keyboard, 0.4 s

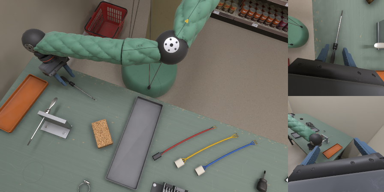R -504 486 612, 27 23 -94, -85 -40 -34, 110. L -256 801 432, 39 89 -25, -54 -1 -84, 44. Camera 847, 10 91 41, 99 -11 0

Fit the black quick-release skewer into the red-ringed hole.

L> d5 f22 s3
